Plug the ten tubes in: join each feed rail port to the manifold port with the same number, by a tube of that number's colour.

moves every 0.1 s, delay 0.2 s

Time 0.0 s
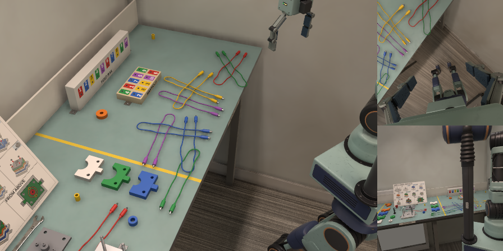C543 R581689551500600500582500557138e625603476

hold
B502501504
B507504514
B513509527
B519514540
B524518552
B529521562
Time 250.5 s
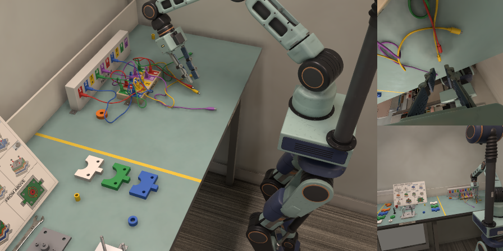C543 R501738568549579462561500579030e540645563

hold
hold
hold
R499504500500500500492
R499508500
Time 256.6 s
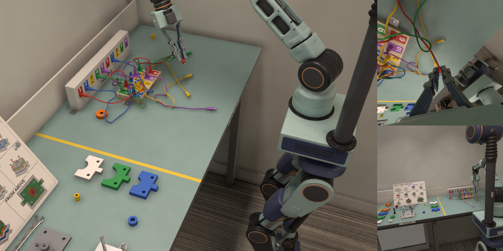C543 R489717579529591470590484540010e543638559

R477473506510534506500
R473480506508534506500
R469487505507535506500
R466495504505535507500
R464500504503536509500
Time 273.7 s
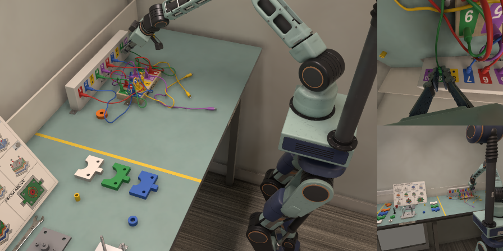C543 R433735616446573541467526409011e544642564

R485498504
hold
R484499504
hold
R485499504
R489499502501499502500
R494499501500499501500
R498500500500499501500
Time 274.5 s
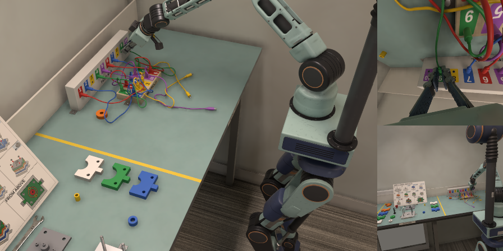C543 R433735616445573541467526409011e544642565

R501500500500500500500
R501500499
hold
hold
R501500499500500500511
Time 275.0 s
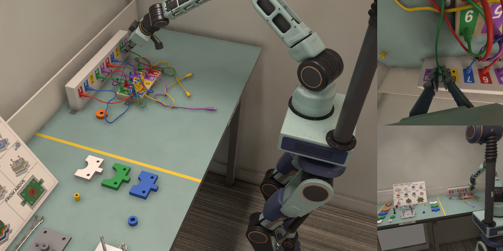C543 R433735616446573541467526409011e544641564

hold
hold
hold
R503498499
R506493497
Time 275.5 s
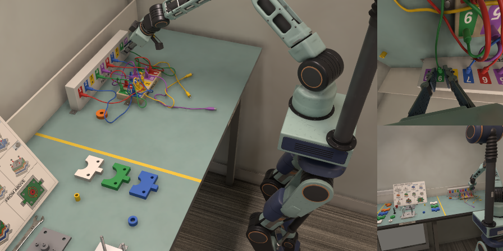C543 R434735616446573541467526409022e545641564

R511485492498502500500
R516478487494505501500
R518474486488512503500
R518474486480520504500
R515477487475525504500
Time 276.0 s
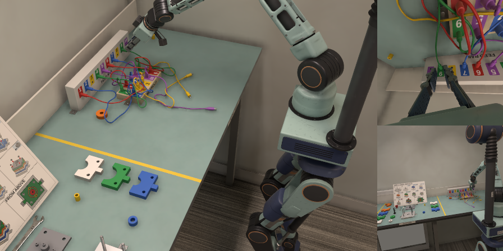C543 R440726611447576539458517411022e552632562

R514479488473528504500
R513481488474529503500
R512481489475530502500
R513483488475532501500
R515487486476532499500
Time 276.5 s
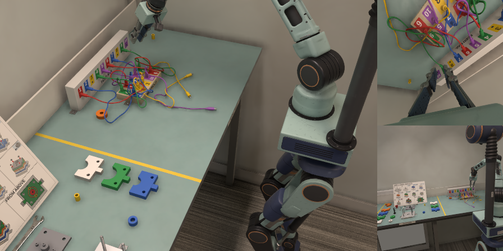C543 R448714605459588524419477445022e558628563

R516492485478532498500
R517496485479533497500
R518499485480533495500
R518502485481534494500
R517504484482534493500
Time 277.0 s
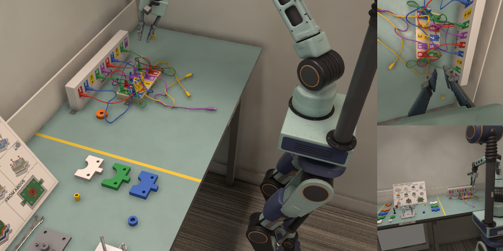C543 R458710597473596507405472514022e557627561

R517506485483534492500
R518507485484534490500
R517508486486534489500
R517509486487534488500
R517509486487534487500
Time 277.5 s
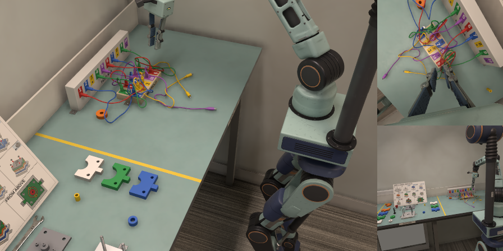C543 R467713589488599489433500574022e555629561

R517509486488534486500
R516509486490534484500
R516510486491534483500
R516511486492533482500
R518512486492533480500e493511505
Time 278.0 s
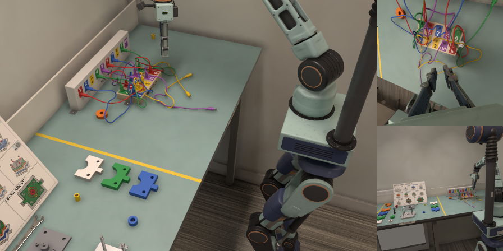C543 R476718581502596472496528596022e551632561

R517512486493532479500
R516513487494532479526
R515513487496531478500
R516514486497529476500
R517517485497528475500
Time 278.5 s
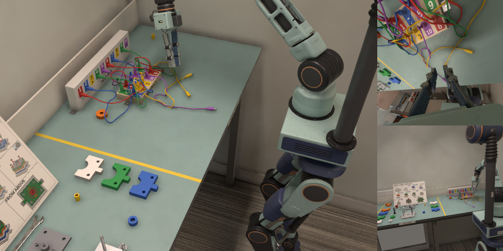C543 R486725574516588455562526574030e546637562

R517522486498525478500
R516527487499517484500
R513526489500510490500
R507521494
R502512498
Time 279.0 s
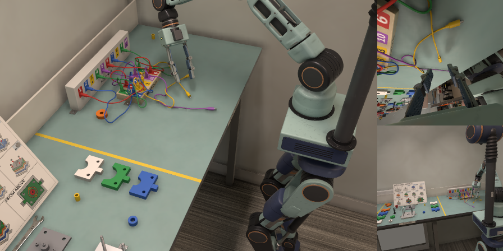C543 R494737566526579444590500543048e542643563

hold
hold
hold
R501504498500499500474
R502508495
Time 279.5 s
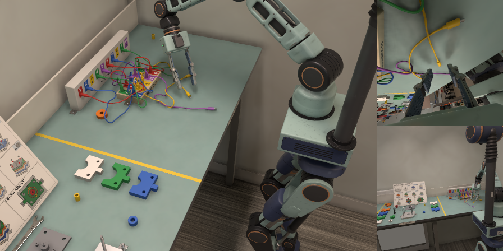C543 R495740566526579444590500543048e541644563

R501513495500499500500
R500516498
R500515500
R500510500
R500504500
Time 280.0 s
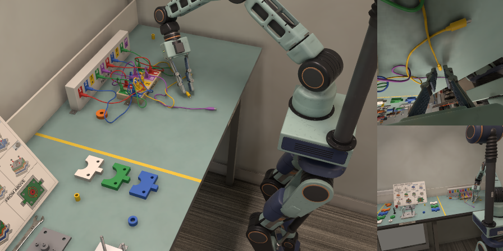C543 R495747564527579444590500544022e540646564

hold
hold
R500501500500500500478
R500500500
hold
hold
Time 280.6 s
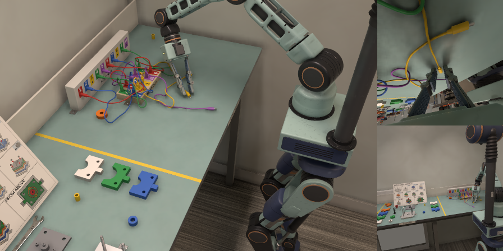C543 R495748564527579444590500544021e540647564

hold
hold
hold
R500493500
R499484500
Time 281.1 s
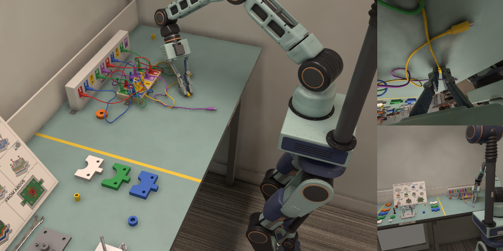C543 R495748564527579444590500544011e540646564

R498471501501501500500
R497460503503504499500
R495451505506511498500
R493446506509517497500
R492445507511523497500
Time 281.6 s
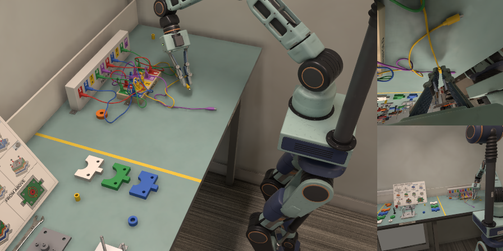C543 R494733565525580446592498539011e544637559

R492448508511526497500
R491449509510528498500
R488450509510529499500
R483452508509530499500
R477455507507530500500
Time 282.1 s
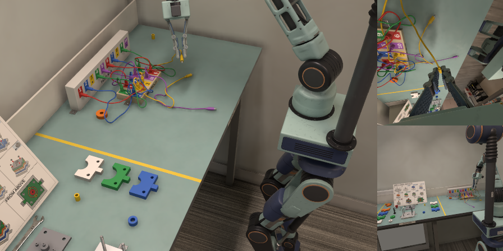C543 R489704569505590456599490492011e556621548

R468464504505530501500
R460475501504530502500
R454491497503530503500
R451504494502531504500
R452514491500531506500
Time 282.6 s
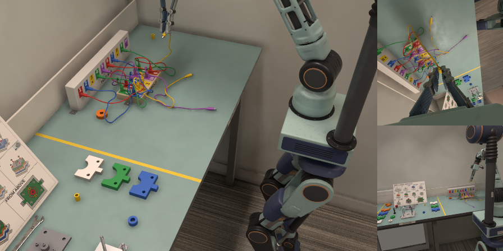C543 R473685571483594470579495439011e556618541

R454520490499530507500
R456524489498531507500
R458528488497530508500
R461532485495529509500
R466536485494529510500
